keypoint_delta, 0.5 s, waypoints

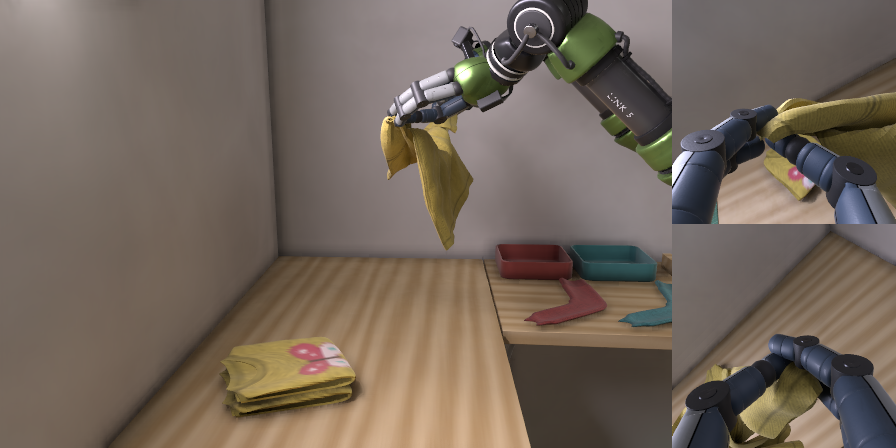R 207 52 1215, -68 69 26, 63 36 69, 0, tips 0 -1 144, 12 -2 145, -12 7 147. L 101 51 884, -85 43 32, 50 41 77, 0, tips 0 -5 142, 12 -13 151, -12 -21 144. Base. Camera 467, -1 23 97, 100 3 0

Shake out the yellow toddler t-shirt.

R490467502498500498504503504t500526482i500480487m500475487 L490469504503502502499498496t500492495i500526488m500499500 B500500500
